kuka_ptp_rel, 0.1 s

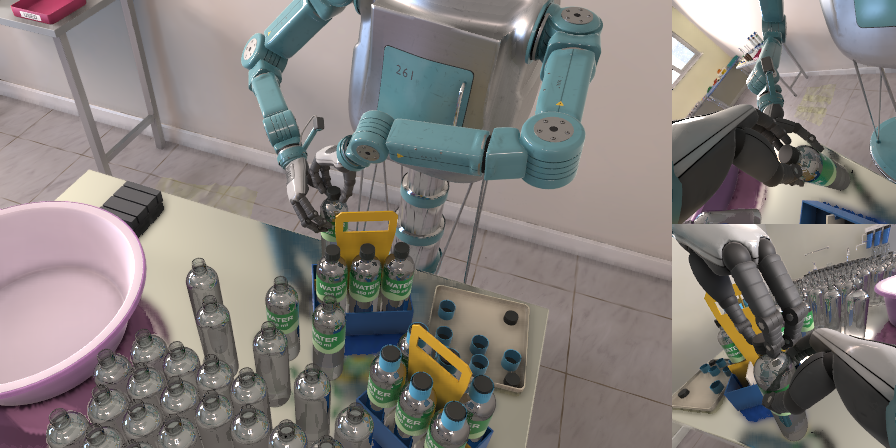R joints 9 45 -40 119 52 -29 52, 365 -66 152, -11 82 -57, 99 13 0, 51, tips 16 15 124, 21 81 126, 4 81 125. L joints 85 17 -96 97 99 -50 -30, 365 -61 219, 1 1 -100, 23 97 1, 33, tips 15 -23 124, 21 -71 125, 4 -71 125. Torso joints 442. Base. Camera 1123 386 1003, -61 -36 -71, -52 85 2

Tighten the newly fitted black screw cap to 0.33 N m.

R: PTP_REL {A1 0.02, A2 -0.05, A3 -0.19, A4 -0.32, A5 0.14, A6 0.26, A7 -0.26}
R: GRIP(35.6)
L: PTP_REL {A1 -0.33, A2 0.60, A3 -0.35, A4 3.11, A5 -9.38, A6 0.01, A7 14.73}
L: GRIP(33.9)
SET_torso({t1 1.6})
